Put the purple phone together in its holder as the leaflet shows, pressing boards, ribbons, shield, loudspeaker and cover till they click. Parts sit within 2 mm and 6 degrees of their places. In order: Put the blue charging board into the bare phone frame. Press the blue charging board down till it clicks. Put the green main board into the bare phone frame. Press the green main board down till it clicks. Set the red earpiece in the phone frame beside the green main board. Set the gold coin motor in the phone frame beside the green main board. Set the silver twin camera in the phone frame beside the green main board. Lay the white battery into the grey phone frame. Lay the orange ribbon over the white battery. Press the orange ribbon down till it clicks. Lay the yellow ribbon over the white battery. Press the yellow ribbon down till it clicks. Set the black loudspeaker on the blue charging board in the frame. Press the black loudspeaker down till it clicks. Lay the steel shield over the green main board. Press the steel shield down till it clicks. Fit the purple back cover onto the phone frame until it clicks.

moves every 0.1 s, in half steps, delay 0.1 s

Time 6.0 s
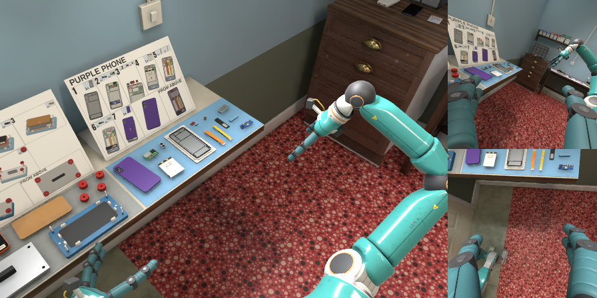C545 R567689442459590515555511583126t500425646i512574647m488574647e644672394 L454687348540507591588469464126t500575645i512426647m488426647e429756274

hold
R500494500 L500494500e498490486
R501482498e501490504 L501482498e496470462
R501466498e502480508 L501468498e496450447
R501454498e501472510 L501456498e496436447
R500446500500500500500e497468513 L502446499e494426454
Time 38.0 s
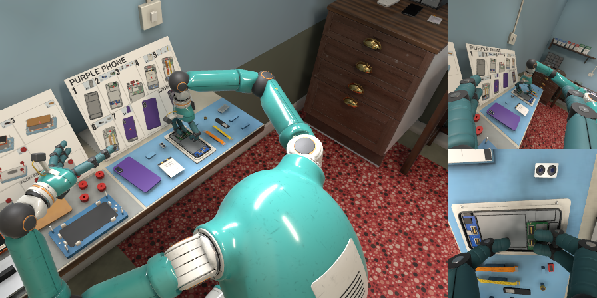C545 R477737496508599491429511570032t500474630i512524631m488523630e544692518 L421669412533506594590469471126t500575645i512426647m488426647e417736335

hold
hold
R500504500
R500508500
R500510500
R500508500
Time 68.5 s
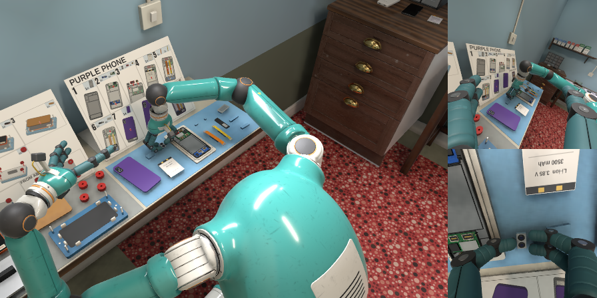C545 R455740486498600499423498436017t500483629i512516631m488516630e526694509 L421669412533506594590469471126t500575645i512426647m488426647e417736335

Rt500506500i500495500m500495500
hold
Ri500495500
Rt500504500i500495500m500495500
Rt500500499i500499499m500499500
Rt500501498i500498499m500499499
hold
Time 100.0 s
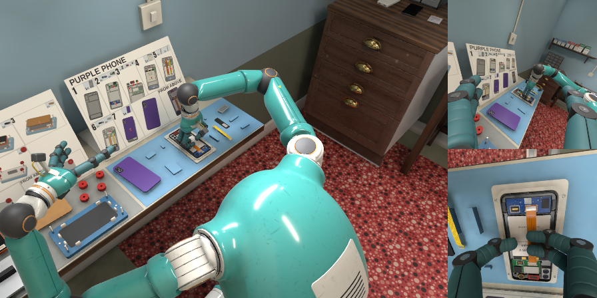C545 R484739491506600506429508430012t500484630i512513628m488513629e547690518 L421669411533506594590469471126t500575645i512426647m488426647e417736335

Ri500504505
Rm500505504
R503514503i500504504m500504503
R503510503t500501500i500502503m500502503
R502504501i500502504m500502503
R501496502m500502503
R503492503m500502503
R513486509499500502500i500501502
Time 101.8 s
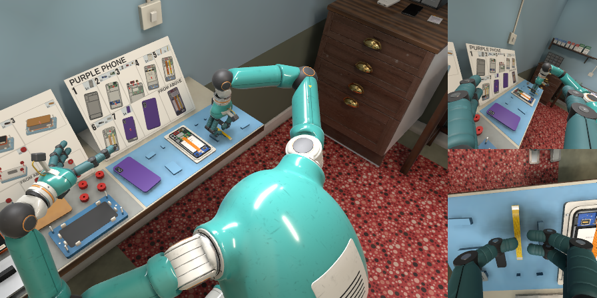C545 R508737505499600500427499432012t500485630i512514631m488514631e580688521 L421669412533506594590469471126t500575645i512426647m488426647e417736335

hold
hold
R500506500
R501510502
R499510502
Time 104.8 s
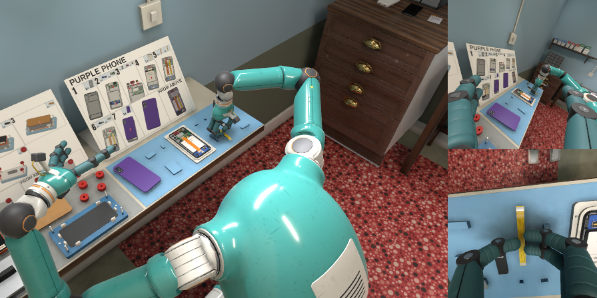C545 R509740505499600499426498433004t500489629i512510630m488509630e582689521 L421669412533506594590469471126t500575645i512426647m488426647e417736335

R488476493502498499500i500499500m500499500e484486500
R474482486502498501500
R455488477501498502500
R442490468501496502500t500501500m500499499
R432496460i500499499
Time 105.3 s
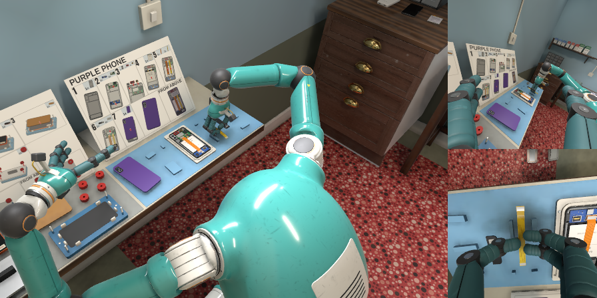C545 R503735503498600500427498432003t500489629i512509631m488509631e576688522 L421669412533506594590469471126t500575645i512426647m488426647e417736335

R429504459502498501500
R437510465502498501500m500499500
R452514473501496502500i500499500
R470514481e470502496
R483512490501498502500
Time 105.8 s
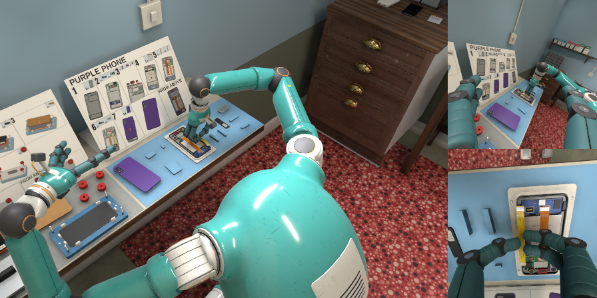C545 R487736493497600501429499429002t500489629i512509630m488508630e556690521 L421669412533507594590469471126t500575645i512426647m488426647e417735335

R493506496
hold
hold
hold
R501502502
R501504502501498502500
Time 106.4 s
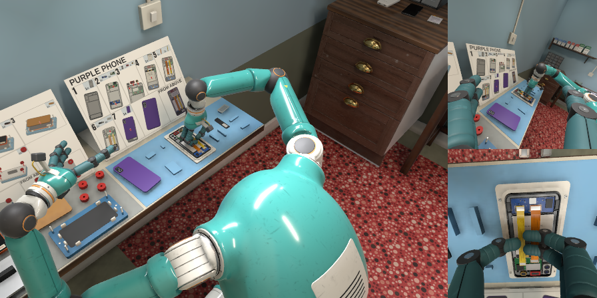C545 R485738492496600501430498429002t500489629i512509631m488508631e554690520 L421669412533506594590469471126t500575645i512426647m488426647e417736335

R501506502
R500504500
R500504500498500501500
hold
hold
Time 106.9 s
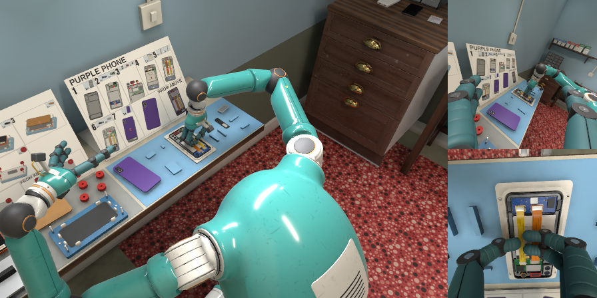C545 R485739492495600500430497428002t500489629i512509630m488508631e555691521 L421669412533506594590469471126t500575645i512426647m488426647e417736335

hold
Rt500500501m500499500
Rt500498500i500502500m500502500
Rt500497500i500503500m500503500
Rt500496500i500504500m500504500
hold
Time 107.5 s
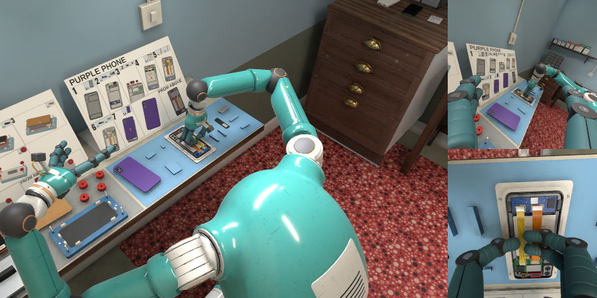C545 R485739492495600500430497428005t500488629i512510630m488510631e555691521 L421669412533506594590469471126t500575645i512426647m488426647e417736335

Rt500497500i500503501m500503500
Ri500503501
Ri500503501
R500498500t500498501
R503494503503500495500t500499501i500503502
R509490510507502488500t500501501
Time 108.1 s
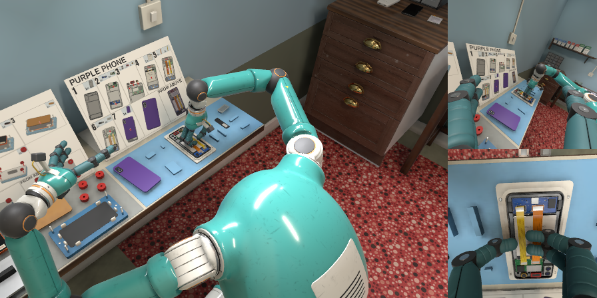C545 R485739492496600500430497428012t500484629i512513630m488513630e555691521 L421669412533506594590469471126t500575645i512426647m488426647e417736335

R511492512509504485500i500501500m500501500
R511498510507504488500i500499500
R508500508506502490500
hold
hold
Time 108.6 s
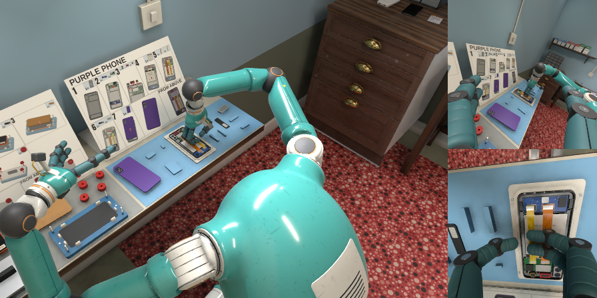C545 R488737495506600506429509430011t500485630i512514631m488514630e552689520 L421669412533507594590469471126t500575645i512426647m488426647e417736335

hold
R504494491492500510500t500498500i500502500m500501500
R507490480482500519500
R513492472478500520500
R514498467478500520500m500501500
R511502472482500517500
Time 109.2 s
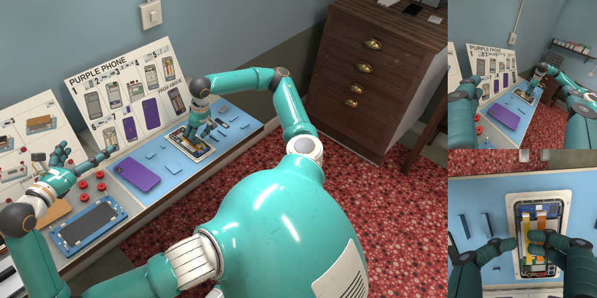C545 R489736491496600497429495430014t500484630i512515631m488514630e558690521 L421669412533506594590469471126t500575645i512426647m488426647e417736335

R506504484487500512500
R502504491493500506500
hold
hold
hold
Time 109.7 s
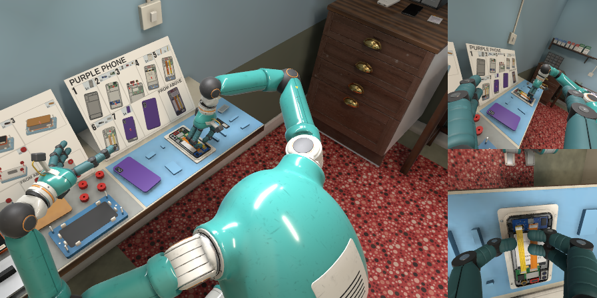C545 R490736486486598487430481431015t500484630i512515631m488515630e565692522 L421669412533506594590469471126t500575645i512426647m488426647e417736335

R501506502
R501510502
R501510502
R500506500
R498502499
R497502497
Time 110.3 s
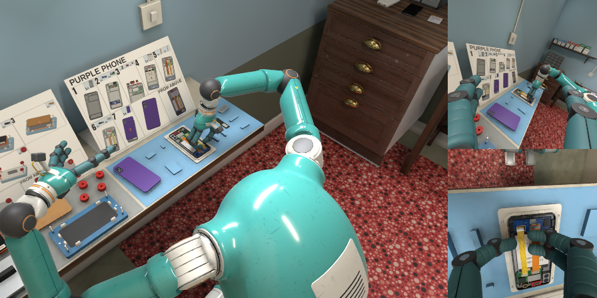C545 R490738487487598487430482431014t500484629i512515631m488515630e566692522 L421669412533506594590469471126t500575645i512426647m488426647e417736335

R495502497
R497502497
hold
hold
R500500500
R501496502
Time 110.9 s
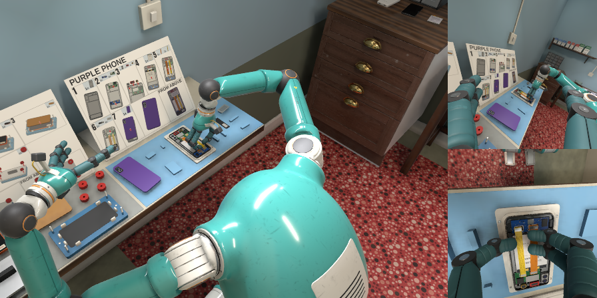C545 R490738486487598488430482431014t500484629i512515631m488515630e565693522 L421669412533507594590469471126t500575645i512426647m488426647e417736335

R503490503
R503488503
R503492503
hold
R500498500
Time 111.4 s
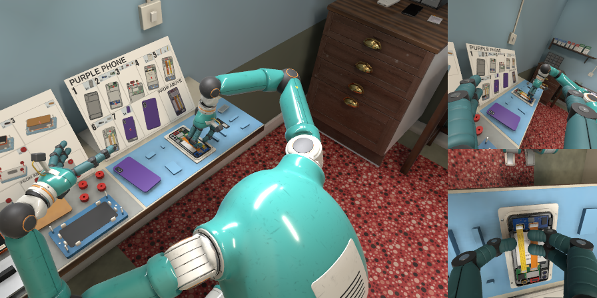C545 R490736487487598487430482431015t500483630i512515631m488515630e565692522 L421669412533506594590469471126t500575645i512426647m488426647e417736335

hold
hold
hold
R499504498
hold
hold
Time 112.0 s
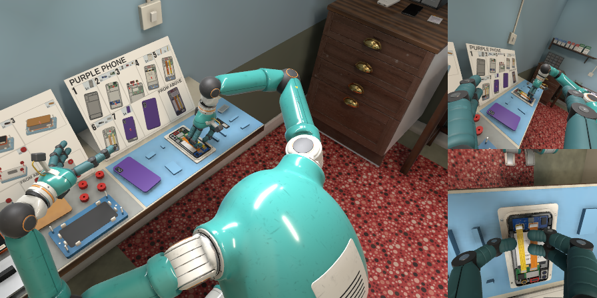C545 R490736487487598487430482431015t500483630i512515631m488515630e565692522 L421669412533506594590469471126t500575645i512426647m488426647e417736335

hold
R502506499
R500510500
R500508500
R500506500
R499504498
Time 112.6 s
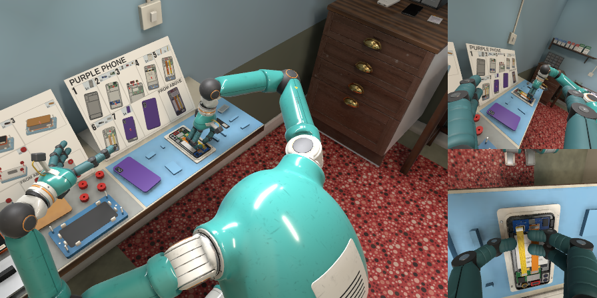C545 R490738487487598487430482431015t500483630i512515631m488515630e565693522 L421669412533506594590469471126t500575645i512426647m488426647e417736335

R497502497
R495502495e496492499
R495500497e496494499
hold
hold
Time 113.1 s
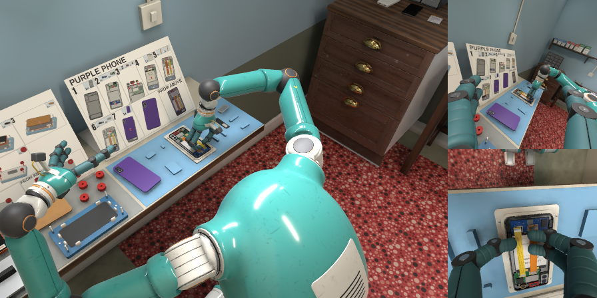C545 R489738486487598488430482431015t500484629i512515631m488515630e564692522 L421669412533506594590469471126t500575645i512426647m488426647e417736335

R500500500
R502498501
R503492503t500501501
R503488505t500501500
R503490503
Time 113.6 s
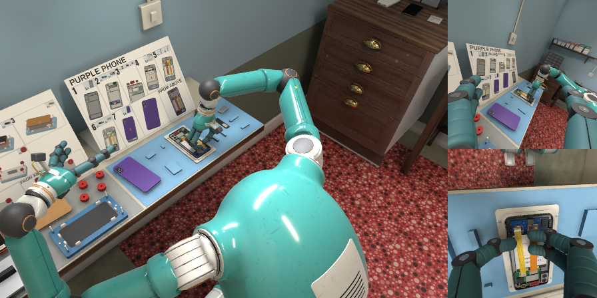C545 R490737486487598487430482431015t500483630i512515631m488515630e565692522 L421669412533506594590469471126t500575645i512426647m488426647e417736335

hold
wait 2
R500502500
R500504500
hold
hold
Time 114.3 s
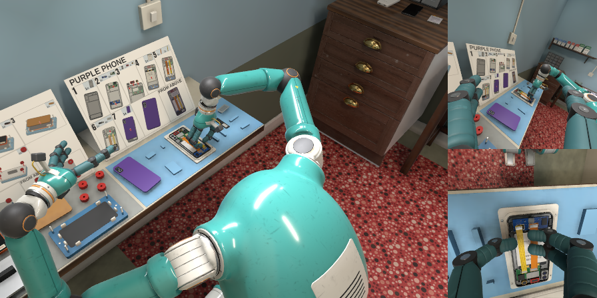C545 R490736487487598487430482431014t500484630i512515631m488515630e565691522 L421669412533506594590469471126t500575645i512426647m488426647e417736335

hold
R500504500
R500508500
R500508500
R500506500
R498504499
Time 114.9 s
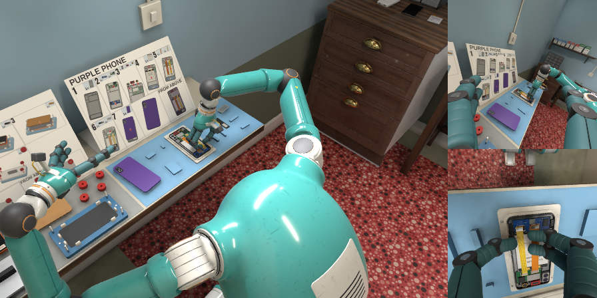C545 R490738487487598487430482431014t500484630i512515631m488515630e566692522 L421669412533506594590469471126t500575645i512426647m488426647e417736335

R497502495
R495500495t500499500
R495500495
hold
hold
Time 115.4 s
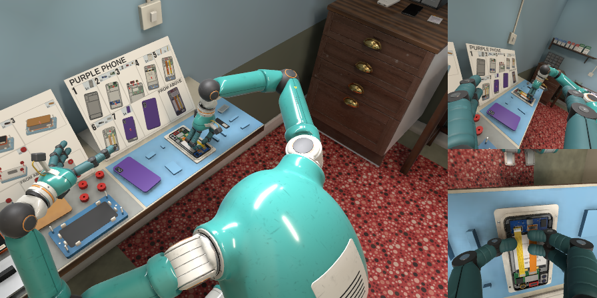C545 R489738486487598487430482431014t500484629i512515631m488515630e564692522 L421669412533506594590469471126t500575645i512426647m488426647e417736335

R500500500
R502496501
R505490505t500500501
R506486507
R503490505
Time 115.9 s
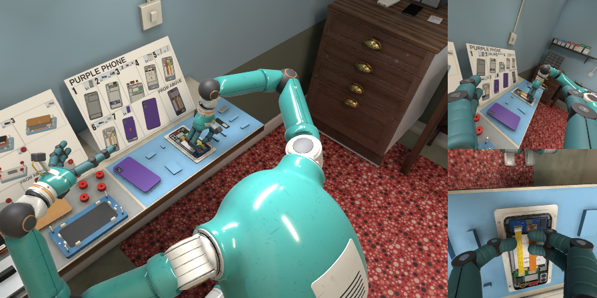C545 R490737486487598487430482431015t500484629i512515631m488515630e565692522 L421669412533506594590469471126t500575645i512426647m488426647e417736335

hold
hold
R497496511508502492500
R492494525516502483500
R486500533521500478500
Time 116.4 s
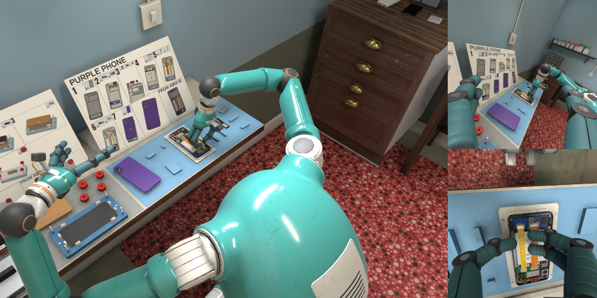C545 R490735488489599489429485431015t500484630i512515631m488515630e564691522 L421669412533507594590469471126t500575645i512426647m488426647e417736335

R488508534521500478500
R492510525518500483500
R495510514513500488500
hold
hold
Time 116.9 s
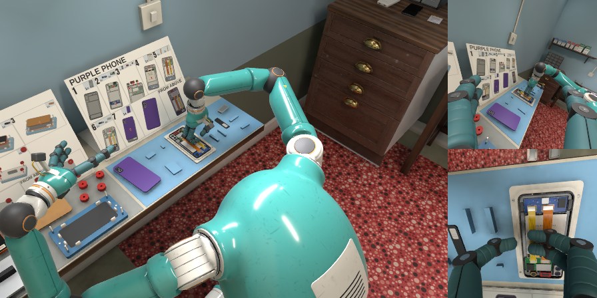C545 R488737495506600505429508430015t500484630i512515631m488515630e552690520 L421669412533507594590469471126t500575645i512426647m488426647e417736335

R500500500
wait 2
R500502500
R498504501
R498506501
R500508500
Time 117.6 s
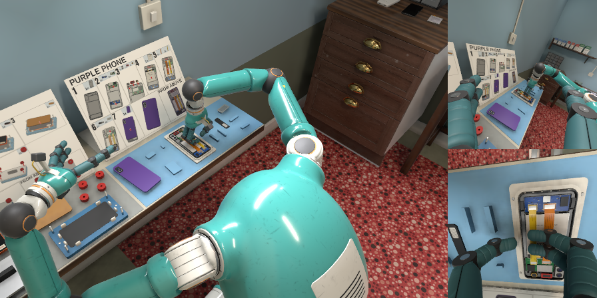C545 R488738495506600506429509430014t500484630i512515631m488515630e552690520 L421669412533506594590469471126t500575645i512426647m488426647e417736335

R500510500
R501510502
R502512501
R502514501i500502502m500502502
R502516501
R502518501i500503503m500502503
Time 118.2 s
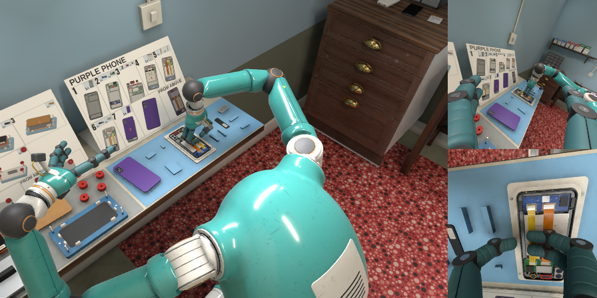C545 R487739495505600506429508430013t500484630i512513629m488514629e552690520 L421669411533506594590469471126t500575645i512426647m488426647e417736335

Ri500503504m500503504
hold
Ri500504505m500504504
Ri500505505
Rt500496499i500510505m500509504
R503510503i500511505m500510504
R503504503i500512506m500511505e502492499
R500498500i500512505m500511504
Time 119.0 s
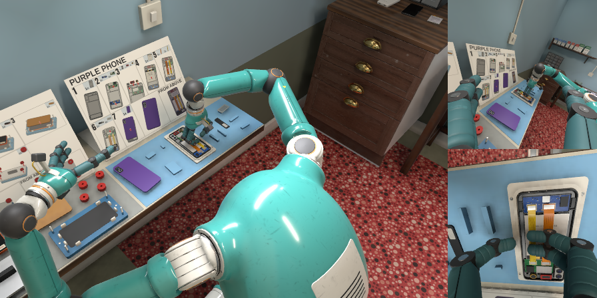C545 R488739495505600506429508430017t500481629i512515629m488515630e552691520 L421669412533506594590469471126t500575645i512426647m488426647e417736335

R501492502
R509488512498500501500i500508503
R524484529497500503500m500501500
R540486549497500503500i500497498m500496498
R552492563497500503500i500493497m500494498
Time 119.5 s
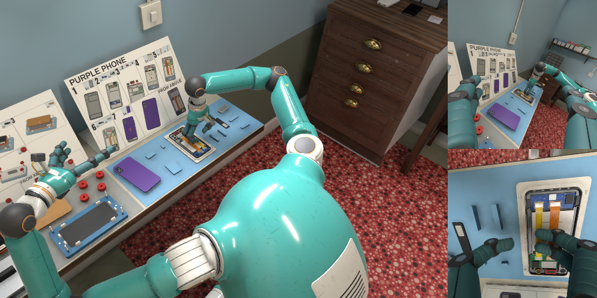C545 R490736498505600505429506430029t500480629i512527634m488525633e556688521 L421669412533506594590469471126t500575645i512426647m488426647e417736335

R560500571495500505500i500493497m500495498
R561506575495500505500
R553514567495502503500i500498499
R540520551497502503500
R527520532499500502500
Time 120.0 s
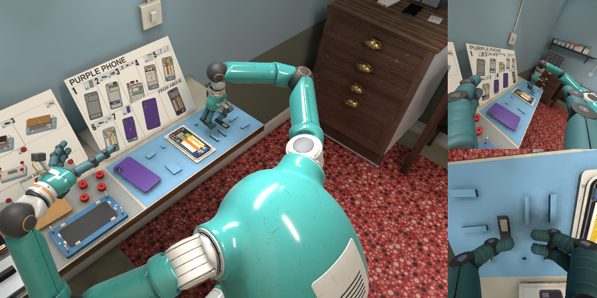C545 R505736516500600501428500430023t500480629i512520631m488520631e578689522 L421669412533506594590469471126t500575645i512426647m488426647e417736335

R515516517499500502500
R506510507
hold
hold
hold
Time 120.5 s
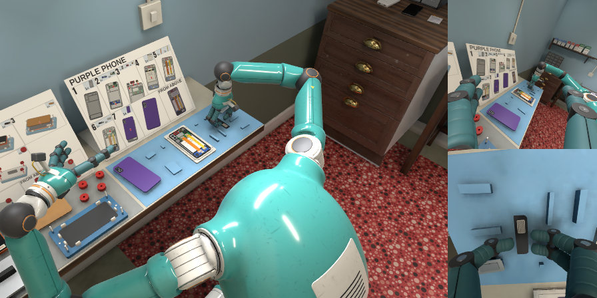C545 R508740521498600500428498431023t500480629i512520631m488520631e583689521 L421669412533506594590469471126t500575645i512426647m488426647e417735335

R500504500
R498508501
R498510501
R498510501
R500508500
R500506500
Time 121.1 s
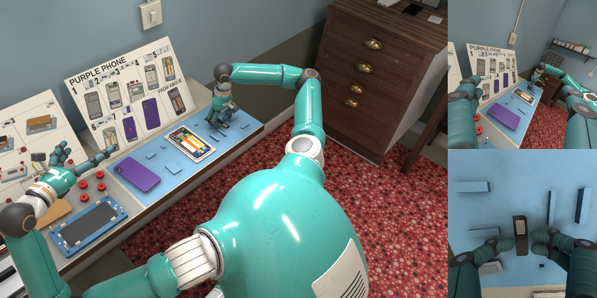C545 R508741521498600500428499431023t500480629i512520631m488520631e583690521 L421669412533506594590469471126t500575645i512426647m488426647e417735335

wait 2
Rt500504500i500495500m500495500
hold
Rm500495500
Rt500503500i500495500m500495500
Rt500500501i500495500m500495500
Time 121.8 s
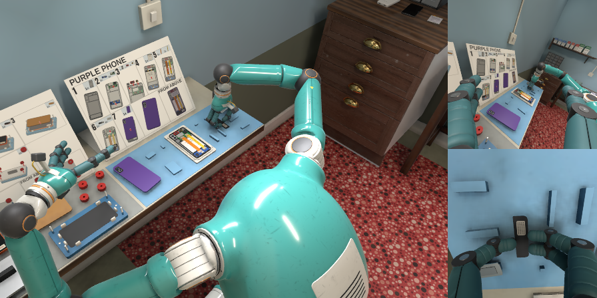C545 R508742521498600500428498431015t500483629i512515630m488515630e583690521 L421669412533506594590469471126t500575645i512426647m488426647e417735335

Rt500499500i500499500m500499500
Rt500502498i500499499m500499499
hold
Rt500504498i500498499m500498499
Rm500497499
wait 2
R500492500
R500482500
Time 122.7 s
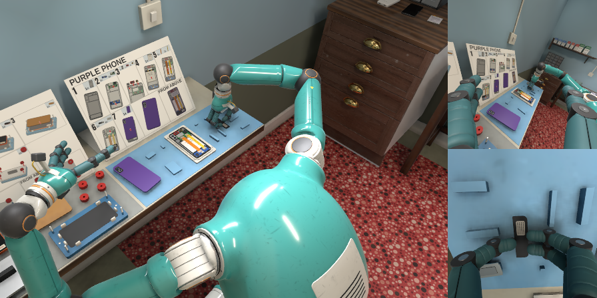C545 R508742521498600500428499431014t500483629i512514630m488514630e583690521 L421669412533506594590469471126t500575645i512426647m488426647e417736335

R500476500
R499476498500498500500e499488498
R495480489500486500500e496490499
R490484476500470500500e490494501
R484488461499454498500e480500503
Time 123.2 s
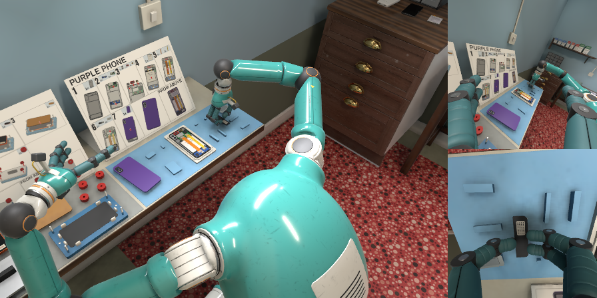C545 R508737520498600500431498428014t500483629i512514630m488514631e582688521 L421669412533507594590469471126t500575645i512426647m488426647e417736335

R478490448499444498500e470500504
R476494440499438498500e464500503
R475496436500434500500
R474498434500432500500
R474498434499432498500
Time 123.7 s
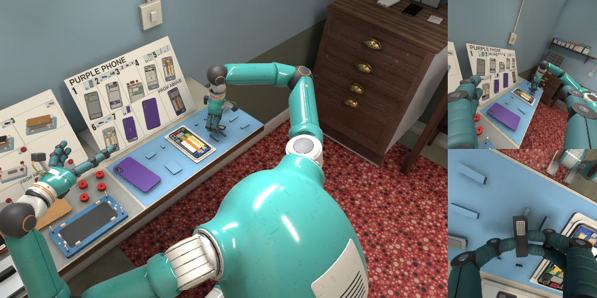C545 R503734508499600499469499405014t500483629i512514630m488514631e575688522 L421669412533507594590469471126t500575645i512426647m488426647e417736335

R473500435499432498500
R473502435498432499500
R474506434498434501500
R475508436500436500500e447502493
R477508444500444500500
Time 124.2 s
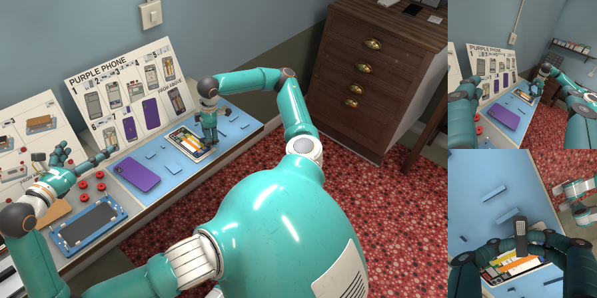C545 R495735488500600498538499407014t500483629i512514630m488514631e561691522 L421669412533507594590469471126t500575645i512426647m488426647e417736335

R483508457500456500500
R489510472500468500500
R494508485500478500500
R498504492
R499502498
